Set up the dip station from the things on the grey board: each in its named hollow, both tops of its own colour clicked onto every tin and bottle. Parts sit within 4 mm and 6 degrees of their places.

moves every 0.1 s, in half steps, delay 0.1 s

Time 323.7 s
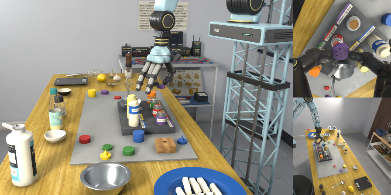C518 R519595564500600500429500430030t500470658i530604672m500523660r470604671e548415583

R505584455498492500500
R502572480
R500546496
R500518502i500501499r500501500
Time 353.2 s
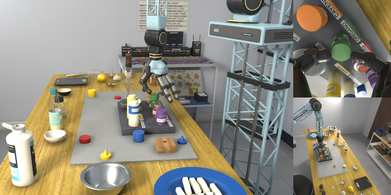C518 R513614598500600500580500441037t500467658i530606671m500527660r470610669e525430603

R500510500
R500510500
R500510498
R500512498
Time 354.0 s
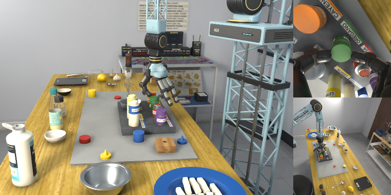C518 R513618598500600500580500441038t500467657i530606671m500528659r470610669e523434601

hold
hold
hold
hold
Rt500503499i500499500
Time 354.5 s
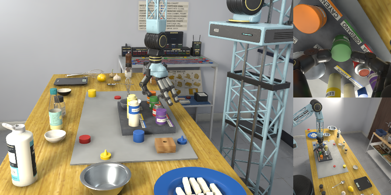C518 R513617598500600500580500441037t500467658i530606671m500527660r470610669e523433601

R500500500t500501500m500498500r500502499
Rt500499500i500501500m500500501r500501500
Ri500501500m500501500
Rt500499500
R498496500500502502500t500498500m500502500
R497478504500504502500t500497500m500503500
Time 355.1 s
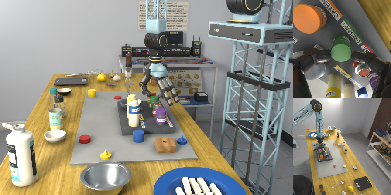C518 R513617598500600500580500440039t500466658i530606671m500528660r470609669e523433601

R491458511500508500500t500494503i500503498m500507502r500503498
R470444536500520500500t500494505i500511493m500508505r500508494
R451440560500534500500t500497503i500514490r500511492
R435444576500542498500i500513490m500504503r500510492
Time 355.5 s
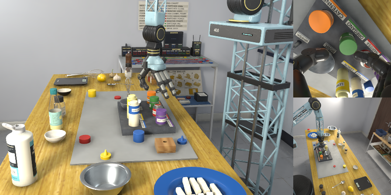C518 R509608603499600500573501432051t500461661i530613667m500535663r470613667e526426608

R430450585498546498500i500506495r500509492e510470612
R426454590498550500500i500508493e512476597
R424456590500552500500i500505496r500504496e513482587
R423460592500552500500t500500501i500504496e511492575
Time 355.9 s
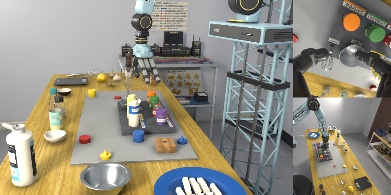C518 R494597622499600500544500410053t500461662i530622659m500537665r470623658e529419631

R421468594500552500500e506498564
R419484595500552500500
R419502595500552500500
R426532588500550500500
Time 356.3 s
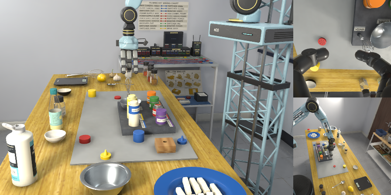C518 R477592642500600499506499400054t500461663i530624657m500537665r470624657e530419646

R435560576500544500500
R451590558502532500500
R463610543502524502500
R477618527502516502500
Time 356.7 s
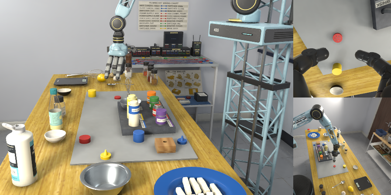C518 R465603656501600499479499402054t500461663i530624657m500537665r470624657e520433654

R488616514500508502500
R497596504500502504500
R500572500
R502538498
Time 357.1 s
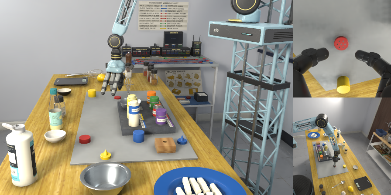C518 R461629661501600499470500404054t500461663i530624657m500537665r470624657e510453657

hold
R502500500
hold
R500502500t500501497m500499498
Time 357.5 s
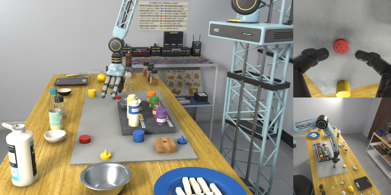C518 R462632661500600500471500404054t500461663i530624657m500537665r470624657e508457657

R500514500t500505495m500495495
R502528502m500495496
R504530500m500496497
R502522500m500497499
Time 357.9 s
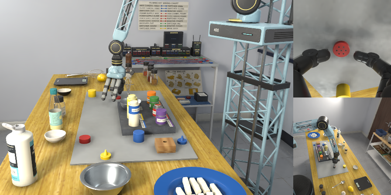C518 R462635661500600500471500404046t500464659i530624657m500534661r470624657e507459657

Rm500495500
R500502500t500501501m500495500
Rt500502501m500495500
Rt500505500m500495500
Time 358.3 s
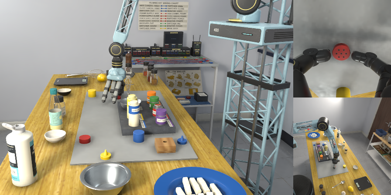C518 R462638661500600500471500404039t500466658i530624657m500528660r470624657e506462657

R500500500t500506500m500495500
Rm500495500
R500496500t500504500m500495500
R500494500t500500499m500498499
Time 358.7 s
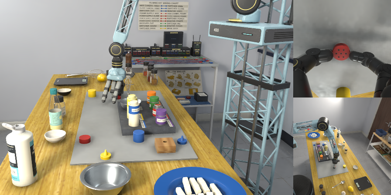C518 R462638661499600500471500404031t500470658i530624657m500524660r470624657e506462657

R500496500t500501499i500497503m500496498r500497503
Rt500503497i500493506m500493496r500493506
Rt500504498i500493506r500493506
Rt500506498i500492506m500492497r500492506
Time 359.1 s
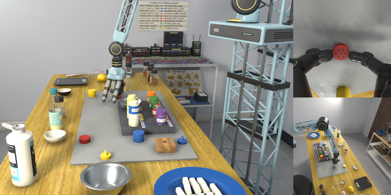C518 R462637661499600500471500404030t500470658i530621660m500523660r470621660e506461657

R502496500i500492506r500492506
R500476500t500505498i500492506m500493497r500492506
R500450500i500492505m500494497r500492505
R502418498i500492505m500494498r500492505
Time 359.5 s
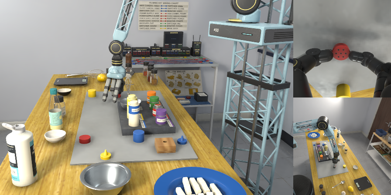C518 R462635661499600500471500404030t500470658i530613667m500523660r470613666e507459657

R502394498t500504499i500492505r500492505e537414487
R505380491500496498500i500492504r500492505
R512376480500492498500t500503499i500495502m500495498r500495503
R522382465500484498500i500498501r500498501
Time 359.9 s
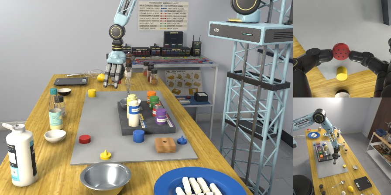C518 R463611659499600500473500404030t500470658i530602673m500523660r470602673e515442655

R532390450500478498500i500502499r500501499
R546410430500468498500i500503499r500502498
R556432413502460498500i500502499r500503498
R564460399500456498500i500502499
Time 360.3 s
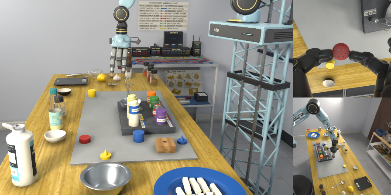C518 R471589647499600500492500400030t500470658i530603672m500523660r470602673e528422650

R568482393500454498500
R570502393500452498500
R570514393500452498500
R570524395500454500500
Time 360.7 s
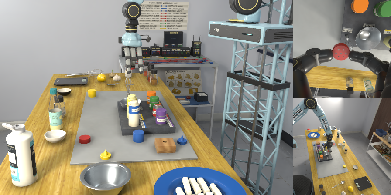C518 R485586625500600500527500404030t500470658i530604672m500523660r470604672e534413639

R568530395500454500500
R568536397500454498500
R568538397500456498500
R566542399498456500500
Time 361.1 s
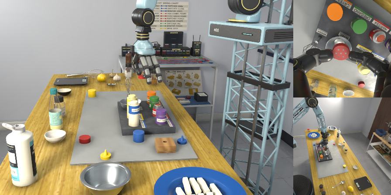C518 R500593602500600501558500419030t500470658i530604672m500523660r470604672e533415623

R565548401498456500500
R562556410500460500500
R553562419500464500500
R538562445500474500500
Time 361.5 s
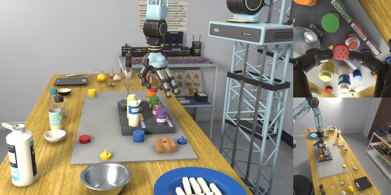C518 R513604581500600500581500441030t500470658i530604672m500523660r470604672e532421602

R521556471498486500500
R507534491
hold
Ri500501499r500501499
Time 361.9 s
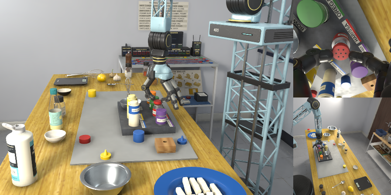C518 R517614575500600500586500449030t500470658i530604672m500523660r470604672e530431588

hold
hold
R500504502
R502508502
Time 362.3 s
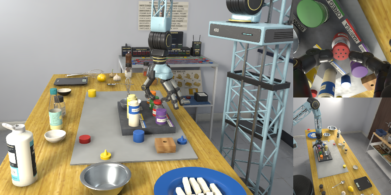C518 R517614575500600500586500449030t500470658i530604671m500523660r470604671e530431588

R502510502
R500510502
R500512500
R500512500
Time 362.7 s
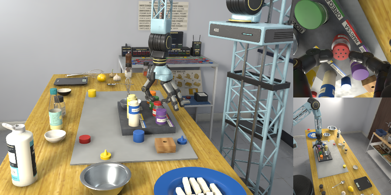C518 R517616576500600500586500449030t500470658i530605671m500523660r470605671e530432587

R500510500
R500510500
R500510500
R500512500
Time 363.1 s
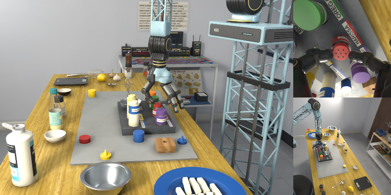C518 R517618576500600500586500449030t500470658i530605671m500523660r470605671e529435585

R500516500
R500500500
hold
hold
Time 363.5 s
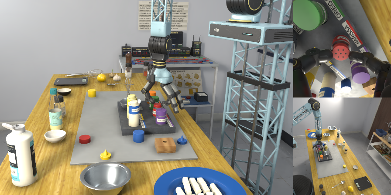C518 R517618576500600500586500449030t500470658i530605671m500523660r470605671e529435585

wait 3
R500500502t500503499m500496499
R500498502t500501500m500498500
Rt500499500m500501500
hold
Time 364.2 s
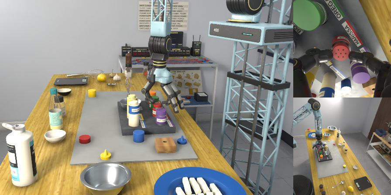C518 R517618576500600500586500449030t500470658i530605671m500523660r470605671e529435585

Rt500498500m500502500
R500496498
R502480496t500497500i500501499m500504500r500501499
R506464487502504500500t500494500i500510494m500508500r500510494
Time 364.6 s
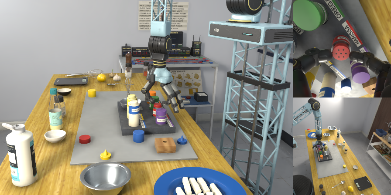C518 R517618576500600500586500449033t500468658i530605671m500525660r470605671e529434585

R517460462502512500500t500492504i500513492m500511502r500515490
R530468434500520500500i500513491m500510504r500515490
R539482407500530500500t500497503i500511492r500510493
R545494392500534500500i500508494r500506495
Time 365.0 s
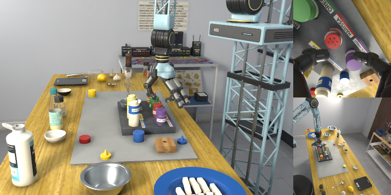C518 R521611568500600500581500441049t500462661i530616664m500534662r470618663e535428583

R548504385500536500500m500501501r500503497
R549510387500536500500i500502498r500501499
R549522389500534500500r500505496
R546536396500532500500t500499500r500505496
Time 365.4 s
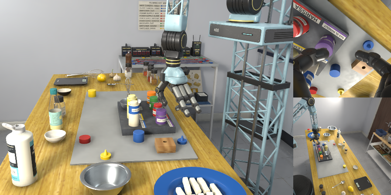C518 R529610547500600500565500424053t500461662i530623658m500537664r470620661e547429565

R539556411500528500500i500504497
R530568432500520500500
R517568462498512500500i500502498
R506556485
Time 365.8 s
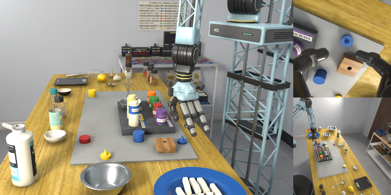C518 R539622524500600501545501410054t500460662i530624658m500537664r470624658e555441548

R502532498
hold
R498500500r500502498
hold
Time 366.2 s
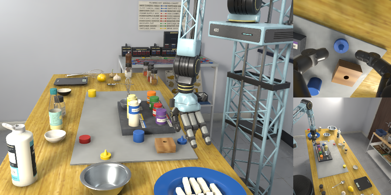C518 R540630522500600500543501410054t500460662i530624657m500537664r470623658e554448544

hold
hold
R500520500t500504496m500497496r500502498
R500540500500502498500t500505496m500495496
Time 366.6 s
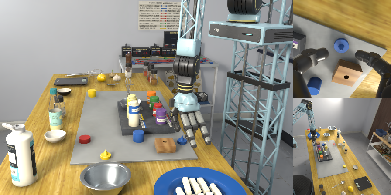C518 R540630522500600500543500410054t500460662i530624657m500537664r470623659e554448544

R500540500
R498526500500500500500m500496499
R502512502m500496499
Rt500501500m500494500
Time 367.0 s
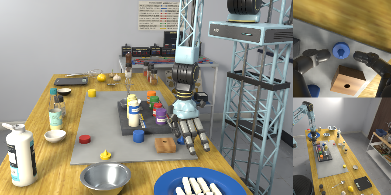C518 R539637522500600500542500409045t500465658i530624657m500533661r470622659e552455542

Rt500502500m500494499
R498500500m500495500
Rt500504500m500495500
R500498500t500506500m500495500
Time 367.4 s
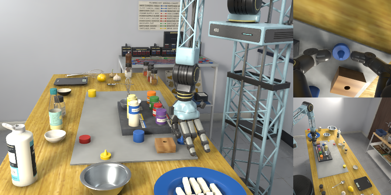C518 R540638522500600500542500409037t500466658i530624657m500526660r470622659e552455541

R500496500m500495500
R500494500t500505500m500495500
Rt500500499m500497498r500502498
R500498500t500502498i500496503m500494497r500500499
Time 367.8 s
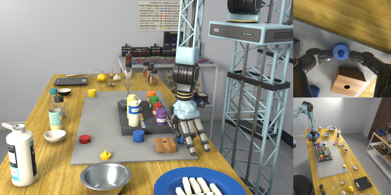C518 R540637522500600500542500409030t500470659i530624657m500523661r470622659e552455541

Rt500504497i500493506m500492495r500496504
Ri500493506r500493506
R498494502t500506498i500492506m500492497r500492506
R496476502500502500500t500505498i500492506r500493505
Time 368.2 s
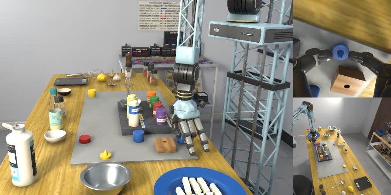C518 R540637522500600500542500409029t500470658i530619662m500522660r470617663e552455542

R489452505500504500500i500492506m500494498r500494504
R468430518500514500500i500492505r500495503
R443418531500524500500t500504499i500492505r500495503
R422418542500532500500
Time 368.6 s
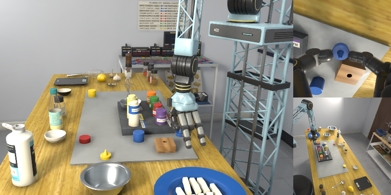C518 R536627523500600500538500407029t500470658i530610669m500522660r470609669e552446547

R413424547502536498500i500495503m500495498r500496502e474442570
R409430549502538498500
R405434550500540500500i500498501
R402438552500540500500r500499500
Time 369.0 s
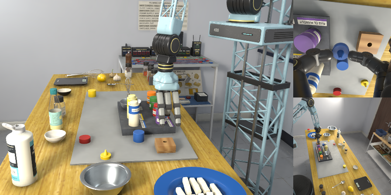C518 R519611533500600500513500401029t500470659i530603672m500522660r470604672e547433562

R402444552500540500500t500503498i500501499
R409458547502538500500i500502499
R420474542502534500500r500501499
R445500529500524500500
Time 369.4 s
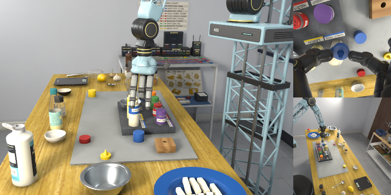C518 R498599544500600500483500401029t500470658i530603672m500522660r470603672e542427574

R468522516500512500500
R487522508
R496508500500502500500
hold
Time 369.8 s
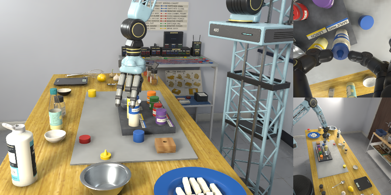C518 R490601549501600500471500404028t500470658i530604672m500522660r470604671e537430576

R502498502500500502500
R500500500
hold
hold
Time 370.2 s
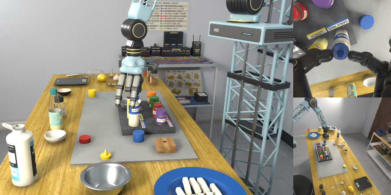C518 R490601549500600500471500404028t500470658i530604672m500522660r470604671e538430576

R498504500
R498508498
R498510498
R500510500
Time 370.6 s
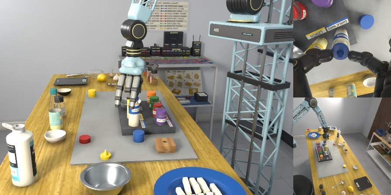C518 R489601549500600500471500404029t500470658i530604672m500522660r470604671e537431576

R500510502
R500512502
R500512500
R500512500
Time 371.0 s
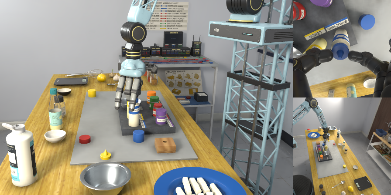C518 R489604549500600500471500404029t500470658i530604672m500522660r470604671e536433575

R500510500
R500512500
R500516500
R500500500
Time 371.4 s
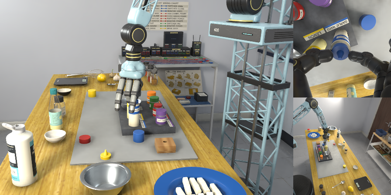C518 R489605549500600500471500404029t500470657i530604672m500522660r470604671e535434575

hold
hold
hold
hold
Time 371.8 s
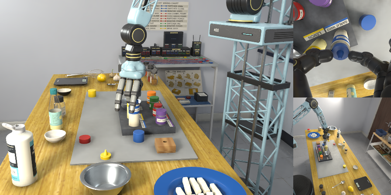C518 R489605549500600500471500404029t500470657i530604672m500522660r470604671e535434575

hold
Ri500501499r500501500
Rt500502500m500497499
Rt500499500i500500501m500500501r500499500
Ri500500501m500501500r500499500
Ri500499501
Rt500498500i500501499m500502500
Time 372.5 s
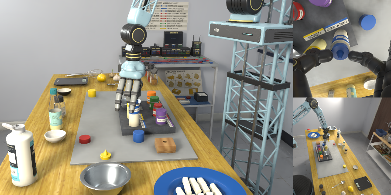C518 R489605549500600500471500404029t500470657i530606671m500522660r470604671e535434575

Rt500497500i500502499m500503500
Rt500493500m500506500r500503499
Rt500489504i500513491m500511500r500510494
Rt500484510m500513505r500515490
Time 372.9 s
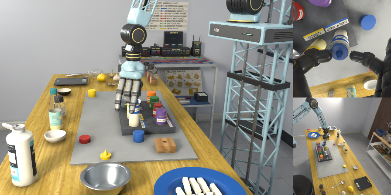C518 R489606548500600500471500404034t500468657i530603673m500525660r470605671e535434575

Rt500480515i500511492m500513510r500515490
Rt500483515i500515488m500510511
Rt500488512i500514489r500506495
Rr500503497
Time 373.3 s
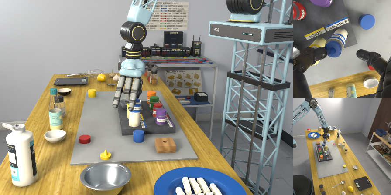C518 R489603549500600501471501404064t500454667i530616664m500542670r470622659e536433575

Ri500505496
Rt500499502i500502498
Rt500502499i500501499
Rt500503498i500502498
